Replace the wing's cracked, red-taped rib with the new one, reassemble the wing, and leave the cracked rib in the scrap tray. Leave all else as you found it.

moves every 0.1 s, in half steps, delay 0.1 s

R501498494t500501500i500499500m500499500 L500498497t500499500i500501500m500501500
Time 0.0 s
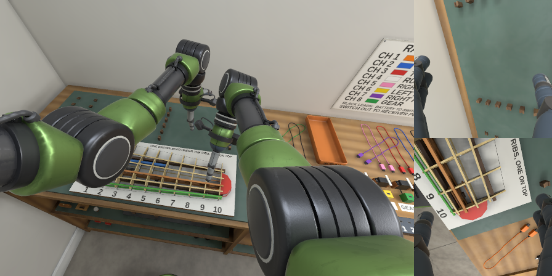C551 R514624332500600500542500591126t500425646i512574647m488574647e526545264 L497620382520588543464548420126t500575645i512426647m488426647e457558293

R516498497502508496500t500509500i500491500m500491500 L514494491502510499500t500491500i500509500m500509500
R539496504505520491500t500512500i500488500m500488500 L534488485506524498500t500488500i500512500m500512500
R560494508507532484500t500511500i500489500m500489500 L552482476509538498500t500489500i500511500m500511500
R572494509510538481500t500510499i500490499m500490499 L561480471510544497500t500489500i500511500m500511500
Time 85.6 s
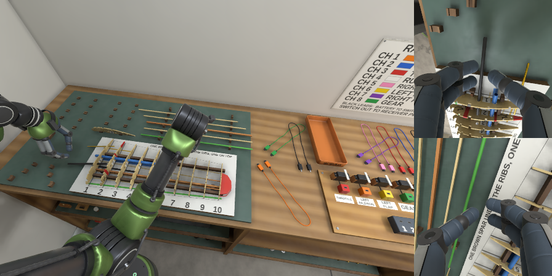C551 R489635357507598520533517407009t500486646i512512647m488513647e448623266 L382638343510598484515515598012t500515645i512486646m488485647e330629279

R441498465504456489500 L527500501508498504500
R441500465504456489500 L527498501507498502500
R442498467504456489500 L525498503507500502500
R442498467504458489500 L525498503507500505500
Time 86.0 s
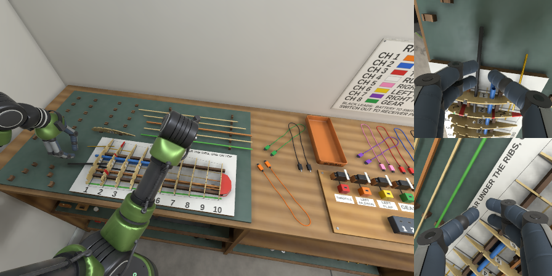C551 R479635352508597524557516419009t500486646i512512647m488513647e444626260 L387638344508599488514511598012t500515645i512486646m488485647e332629280

R444498466503458487500 L525500503507500505500
R443498464503458487500 L527498504507498505500
R441500465504456489500 L527498504507498505500
R442500467504456489500 L527498501507500505500
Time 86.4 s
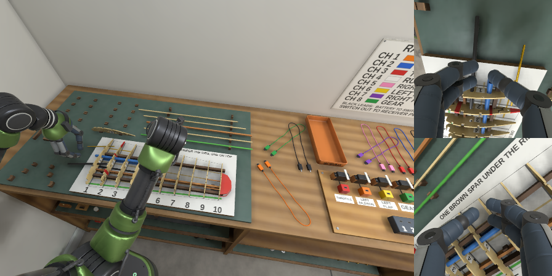C551 R470635346509595529576512436009t500486646i512512647m488513647e440627255 L391638345505599491513508599012t500515645i512486646m488485647e335629282

R442500467504456489500 L527500501508500504500
R442498467503456487500 L527500501507500502500
R441498465503456487500 L525500503507500502500
R443498464504456489500 L525498503507500505500
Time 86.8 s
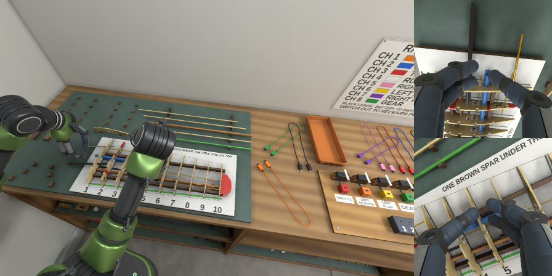C551 R460635341508594533590507458009t500486646i512512647m488513647e437628251 L396638345503600495513504599012t500515645i512486646m488485647e337628283

R445498467504458489500 L525498503507500505500
R449500469502462490500 L523498502505498503500
R457500476502468490500 L520500502504498502500
R465500479502474493500 L514506501504498502500
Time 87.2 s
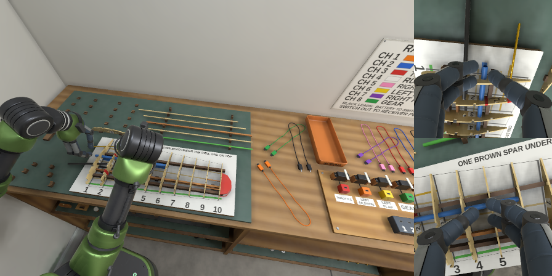C551 R451635337506593536598502479009t500486646i512512647m488513647e434629247 L400638346501600499513501599012t500515645i512486646m488485647e340628284

R476498486502482496500 L510506500
L504504499
hold
hold
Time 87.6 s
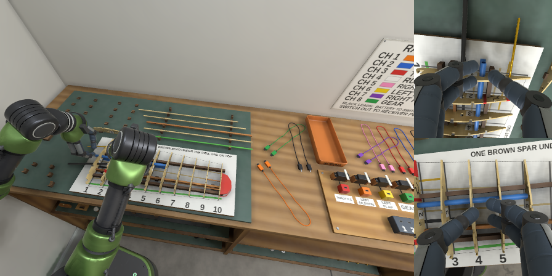C551 R449635335505593537599500487009t500486646i512512647m488513647e433629245 L401639346500600500512500599012t500515645i512486646m488485647e340628284

L499500498
hold
L499500498
L499508498500502500500
L499516498
L497522500
L497522500
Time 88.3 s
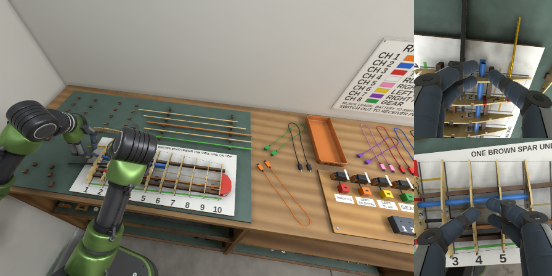C551 R449635335505593537599500487009t500486646i512512647m488513647e433629245 L402641346500600500513500599012t500515645i512486646m488485647e339628284

L499522498
L499524498
L499522498
L499520498
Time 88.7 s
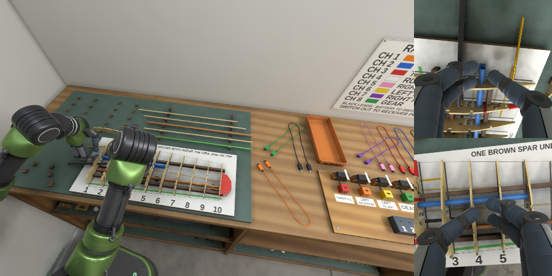C551 R449635335505593537599500487009t500486646i512512647m488513647e433629245 L401645347500600500513500599012t500515645i512486646m488485647e338628283

L499514498
L499510498
L499506498
hold
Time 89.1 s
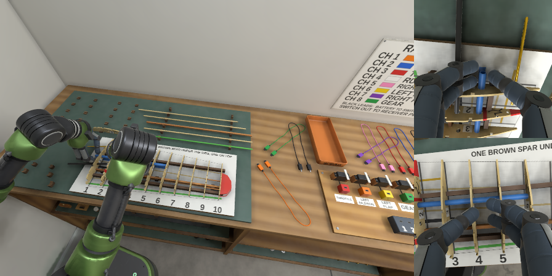C551 R449635335505593537599500487009t500486646i512512647m488513647e433629245 L401647347500600500513500599012t500515645i512486646m488485647e337628282

hold
hold
Lt500496500i500504500m500505499
Lm500506499
Lt500495500i500504500m500506500
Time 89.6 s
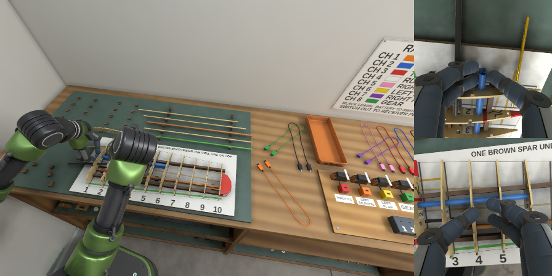C551 R449635335505593537599500487009t500486646i512512647m488513647e433629245 L401648347500600500513500599008t500513645i512488646m488488647e337628282

Lt500501500i500505500m500500501
Lt500501500m500499500
Li500505500m500500499
Lt500499500i500499500m500503499
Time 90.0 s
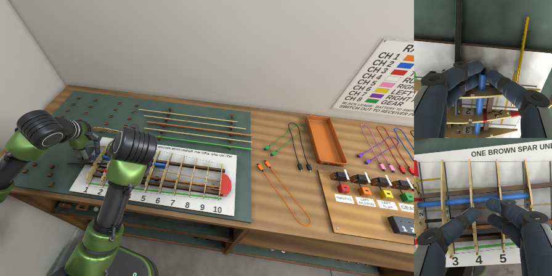C551 R449635335505593537599500487009t500486646i512512647m488513647e433629245 L401647346500600500513500599006t500513646i512493646m488488647e337628282

Lt500496498i500501499m500505498
hold
hold
hold
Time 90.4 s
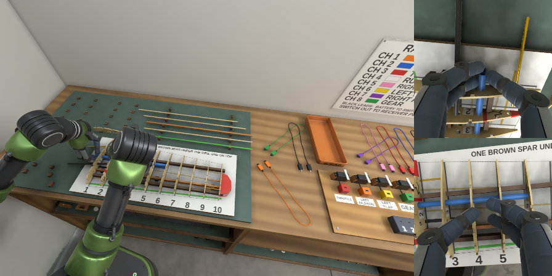C551 R449635335505593537599500487009t500486646i512512647m488513647e433629245 L401648346500600500513500599004t500512645i512493646m488488647e337628282

L494498499t500498500m500505499
L490498500
L483500501
L477500500
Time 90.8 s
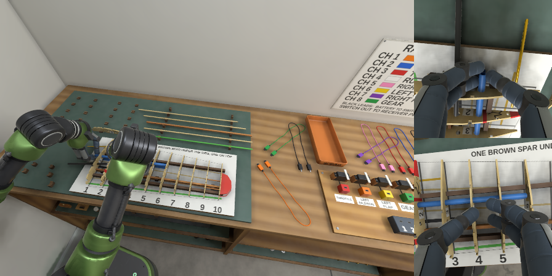C551 R449635335505593537599500487009t500486646i512512647m488513647e433629245 L400647347500600500513500599004t500512645i512493646m488489647e336628282

L466500502500498500500
L454498504
L437498505
L424498508501496502500
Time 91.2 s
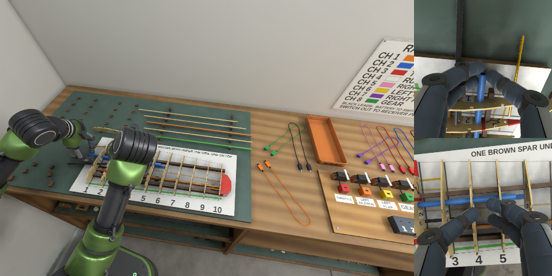C551 R449635335505593537599500487009t500486646i512512647m488513647e433629245 L394647348500600499512500599004t500512645i512493646m488489647e332629279

L414500508
L409500509500496500500
L408500510500496500500
L408500510500496500500
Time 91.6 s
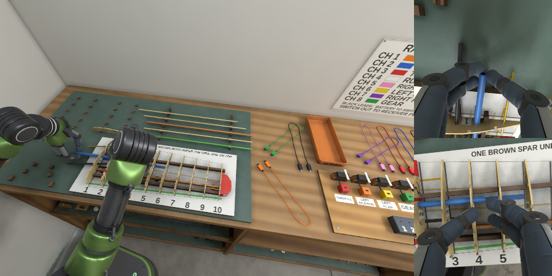C551 R449635335505593537599500487009t500486646i512512647m488513647e433629245 L379648349500600499510501599004t500512645i512493646m488489647e326629274

L409498509
L409498509501496502500
L411498508501496502500
L414500508
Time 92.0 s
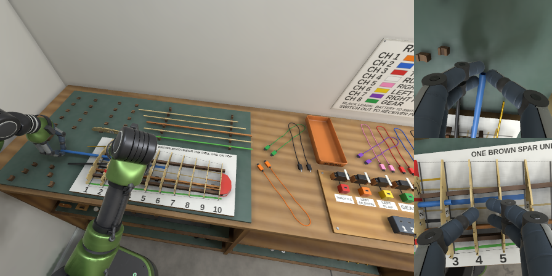C551 R449635335505593537599500487009t500486646i512512647m488513647e433629245 L364647351500600500508500600004t500512646i512493646m488489647e322629268

L424500508500496500500
L437500505
L451498503
L463500502
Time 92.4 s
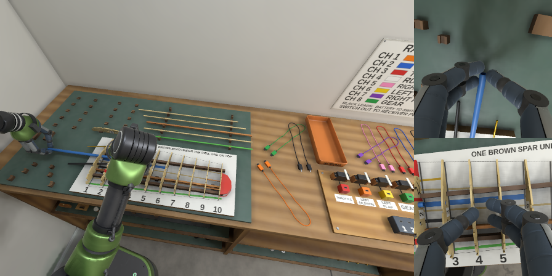C551 R448635335505593537599500487009t500486646i512512647m488513647e433629246 L353648353501600499507501600004t500512646i512493646m488489647e321629264

L476506502500498497500
L487512500501498494500
L494518499501498492500
L499520498500500490500
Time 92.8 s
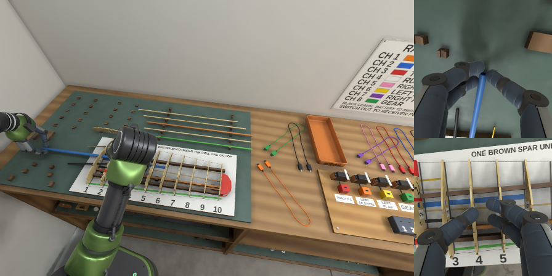C551 R449635335505593537599500487009t500486646i512512647m488513647e433629246 L350649353503600500506500600004t500512646i512493646m488489647e321629261

L499520498498500488500
L499520498500500490500
L500514497499500493500
hold
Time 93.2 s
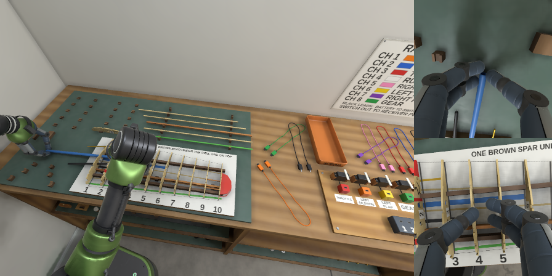C551 R448635335505593537599500487009t500486646i512512647m488513647e433629246 L350653353509600499506501600004t500512646i512493646m488489647e321628259

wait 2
Lt500498499m500504498
Lt500499500m500501500
Lt500501500i500499500m500499500
Lt500502500i500497500m500498500
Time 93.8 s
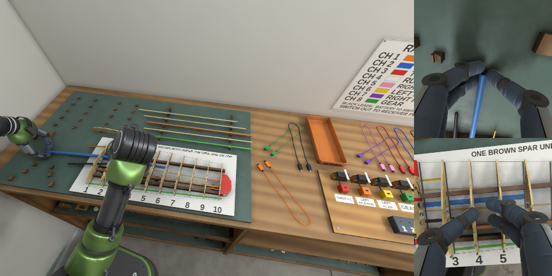C551 R448635335505593537599500487009t500486646i512512647m488513647e433629246 L350653353509600499506501600005t500513646i512493646m488488648e321628259

Lt500504500i500496500m500497500
Lt500503500
Lt500501500i500496501m500498500
Lm500499499
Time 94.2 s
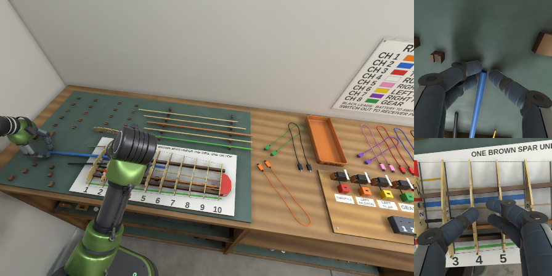C551 R448635335505593537599500487009t500486646i512512647m488513647e433629246 L350653353509600499506501600012t500516646i512488646m488485647e321628259

L499498498i500497501m500500499
L499492498m500501499
L499486498i500498500
L499474498
L499464498
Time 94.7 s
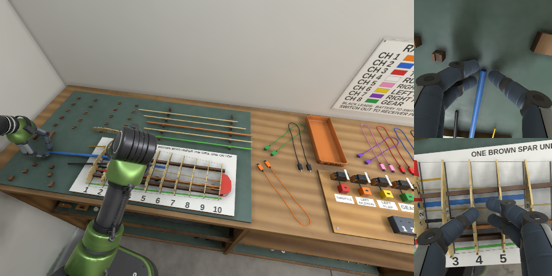C551 R448635335505593537599500487009t500486646i512512647m488513647e433629246 L350651353509600499506501600012t500516646i512486646m488485647e321628260

L499446498
R497500497 L503432500
R486500499 L526428513
R470500501 L551434525500502497500
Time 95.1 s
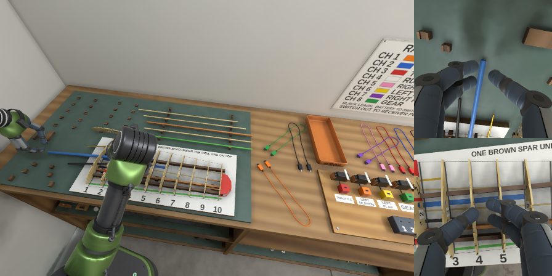C551 R448635335505593537599500487009t500486646i512512647m488513647e433629245 L351641354509600499506501600013t500516646i512486646m488486647e323629266

R453498505 L581454543501504494500
R441498507 L601476552499504493500
R435500506 L613492560499504493500
R433500506 L617496562499504493500
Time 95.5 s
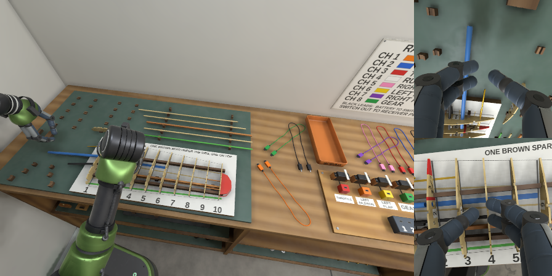C551 R439635336505593537599500487009t500486646i512512647m488513647e432629244 L366636362512599498508501600013t500516646i512486646m488486647e329629280

R431500504 L620498562500504490500
R431500504 L619498561500504490500
R431500504 L619498561501504492500
R433500506 L616500560501504492500
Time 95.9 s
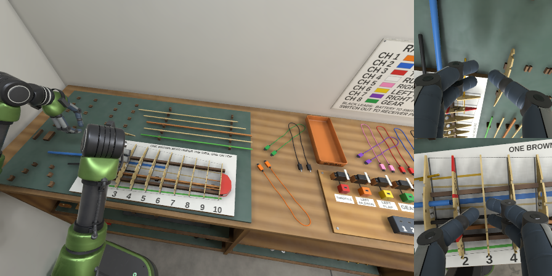C551 R428635338505593537599500487009t500486646i512512647m488513647e431629243 L386636372517599497511501599013t500516646i512486646m488486647e338626294

R440502505 L603506553501504492500
R453506505 L582514541502504493500
R468510502 L551528525
R484512500 L524536511
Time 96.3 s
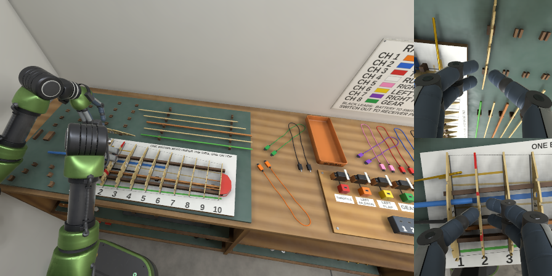C551 R420636339505593537599500487009t500486646i512512647m488513647e430629242 L401638380520598497513500599013t500516646i512486646m488486647e345623301

R493512498 L507538502
R497512497 L502532499
L499520498
L499510498
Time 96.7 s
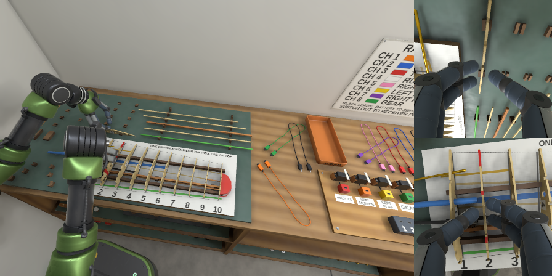C551 R419638339505593537599500487009t500486646i512512647m488513647e430629241 L402644381520598497513500599013t500516646i512486646m488486647e344624300

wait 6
R500500497
hold
hold
R500508497 L499508498
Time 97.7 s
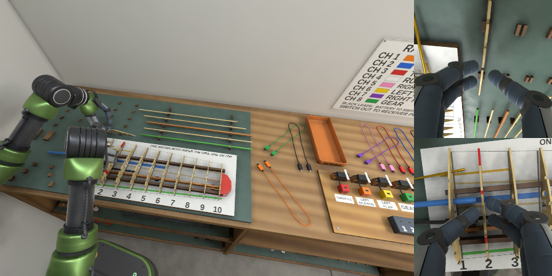C551 R419639339505593537599500487009t500486646i512512647m488513647e430629241 L402644381520598498513500599013t500516646i512486646m488486647e344624299

R500516500 L499516498
R500522500 L500522497
R500524500 L500522497
R499522498 L500520497
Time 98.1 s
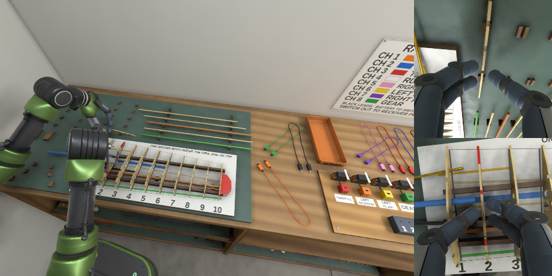C551 R419641339505593537599500487009t500486646i512512647m488513647e430629239 L402647381520598497513500599013t500516646i512486646m488486647e343624299

R500518497 L499518498
R499514498 L499514498
R499510498 L499512498
R499506498
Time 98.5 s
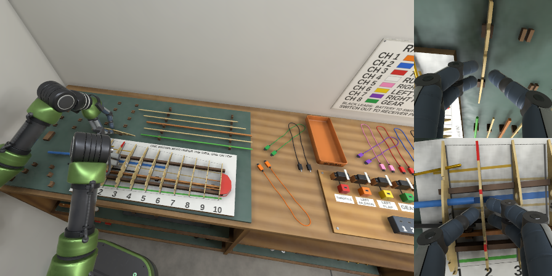C551 R419644339505593537599500487009t500486646i512512647m488513647e430629238 L402650381520598498513500599013t500516646i512486646m488486647e342625298

hold
hold
hold
Rt500507500i500494500m500495500 Lt500495500i500505500m500505500
hold
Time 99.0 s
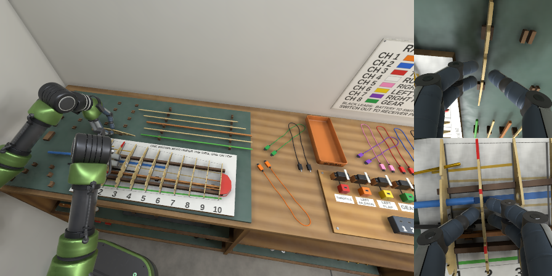C551 R419645339505593537599500487008t500487646i512512647m488512647e430629237 L402651381520598498513500599011t500515646i512486646m488486647e342625298

Rt500507499i500494499m500495500 Lt500495500m500505500
Rt500502499i500498499m500494500 Lt500494500i500505500m500505500
Rt500505498i500496498m500498499 Lt500495500i500505500m500505500
Rt500508496i500494497m500496497 Lt500495500i500505500m500505500
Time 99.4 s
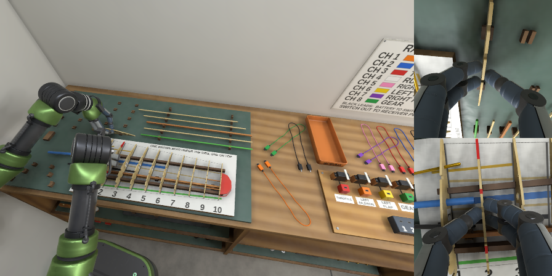C551 R419645339505593537599500487000t500491646i512508647m488508648e430629238 L402651381520598498513500599000t500509646i512491647m488491647e342625298

Rt500509496i500493497m500496497 Lt500497498i500502499m500502499
Lt500494497i500504498m500504498
Lt500493496i500505497m500505497
Lt500492496i500506497m500506497
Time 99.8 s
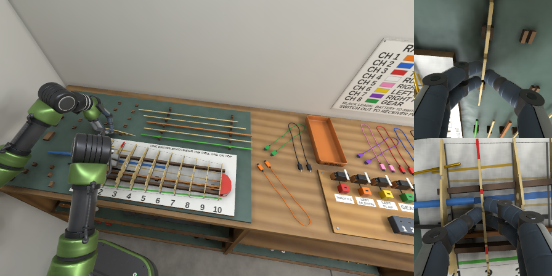C551 R419645339505593537599500487000t500492646i512508647m488508646e430630238 L402651381520598498513500599000t500508646i512492647m488492647e342625298

hold
R500498497 L499496498t500493497
R500496497 L499494498
R500494497 L499492498
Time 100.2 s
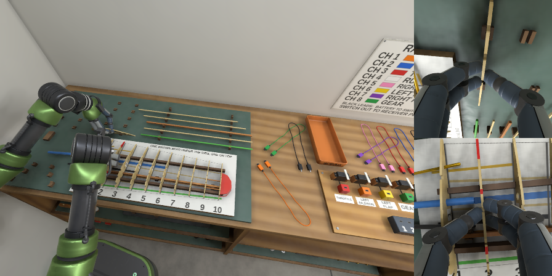C551 R419645339505593537599500487000t500492646i512508647m488508646e430629237 L402651381520598498513500599000t500508645i512492646m488492647e342625298

R499492498
R499494498
hold
hold
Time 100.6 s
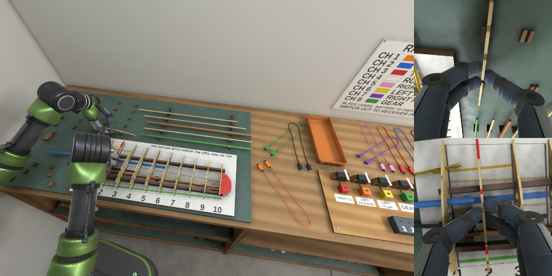C551 R419644339505593537599500487000t500492646i512508647m488508646e430629238 L402650381520598498513500599000t500508645i512492646m488492647e342625298

R500494497 L499490498
R500488497 L499482498
R499478498 L500470497
R502470499 L499462498
R511460501 L496448498499498498500
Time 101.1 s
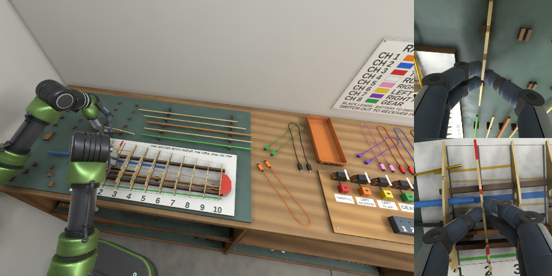C551 R419642339505593537599500487000t500493646i512508647m488509646e430629239 L402647381520598498513500599000t500508645i512492646m488492647e343624299

R528454506500502500500 L489442499499494498500
R562460516500504500500 L475452497500488500500
R598472526500506500500 L461468496500482500500
R623482531500506500500 L451482496500478500500
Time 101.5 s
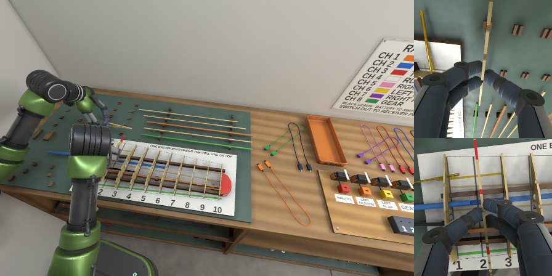C551 R425636340505593537599500486000t500493646i512508647m488509646e431629245 L400639381521598498509500600000t500508645i512492646m488492647e344624300

R633484534500508500500 L446488497500476500500
R636486534499508498500 L446488497500476500500
R636486534499508498500 L446488497500476500500
R636486534500508497500 L445490496500476500500
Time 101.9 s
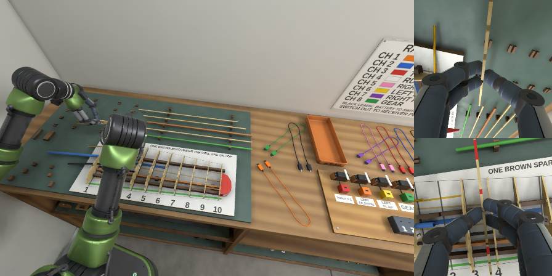C551 R447633346506593537598501482000t500493646i512508647m488509646e437628256 L391636381521598501495500600000t500508645i512492646m488492647e341625298

R636486534502508499500 L445490496500476500500
R636486534502508499500 L446490497498476501500
R636484534500508500500 L446490497500476503500
R636484534499508498500 L446490497500476500500
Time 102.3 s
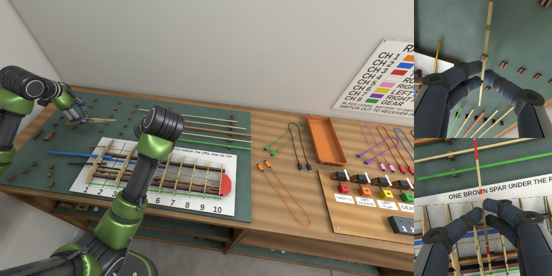C551 R470631352508593537597501477000t500493646i512508647m488509646e447624265 L382635381521598504481500598000t500508645i512492646m488492647e338626297

R636484534500508497500 L446490497500476500500
R634486535500508497500 L445488496500476500500
R634486535 L445488496501476502500
R634484535500508500500 L445490496501476502500
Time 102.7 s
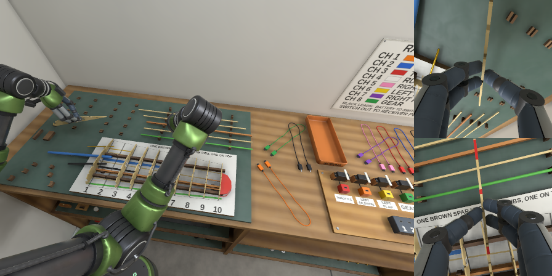C551 R493629358510593536596500473000t500493646i512508647m488509646e460617274 L373633380520598507468500595000t500508645i512492646m488492647e336626295

R635484532500508500500 L446490497500476500500
R635484532502508499500 L446490497500476500500
R633484534500508497500 L446488497500476500500
R623486531500508497500 L449490498500476500500
